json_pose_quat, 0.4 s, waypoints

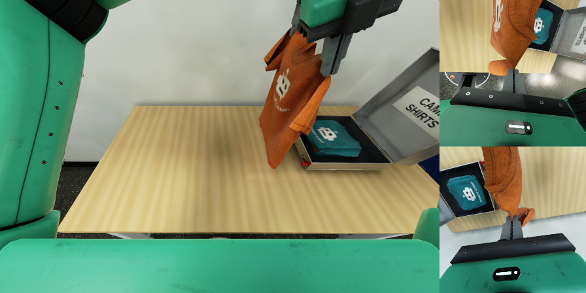R 674 -225 463, 0 0 -100, 1 100 0, 3. L 433 -213 460, 12 -34 -93, 0 -94 34, 2. Base. Head 0 50. Camera 132 -1 581, 64 0 -77, 0 -100 0
{"right": {"position": [0.674, -0.225, 0.463], "rotation": [0.000, -0.007, -1.000, 0.001], "gripper": 0.003}, "left": {"position": [0.433, -0.213, 0.460], "rotation": [0.173, 0.983, 0.012, 0.058], "gripper": 0.002}, "base": [0.000, 0.000, 0.000], "head": [0.002, 0.874]}

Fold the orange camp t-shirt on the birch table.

{"right": {"position": [0.681, -0.247, 0.449], "gripper": 0.000}, "left": {"position": [0.425, -0.236, 0.446], "rotation": [0.177, 0.984, 0.003, 0.031], "gripper": 0.000}}
